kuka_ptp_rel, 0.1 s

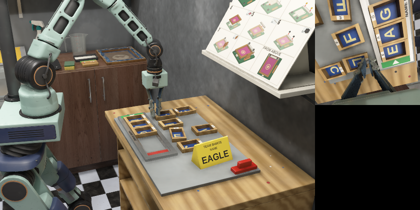R joints -38 35 -27 110 25 40 77, 477 137 42, 2 1 -100, -99 -16 -2, 11. Torso joints 378. Camera 256 -1281 723, 15 90 -41, 99 -16 0

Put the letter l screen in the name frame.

PTP_REL {A1 -0.41, A2 -1.05, A3 -0.58, A4 0.11, A5 -0.62, A6 0.86, A7 0.38}
GRIP(6.8)
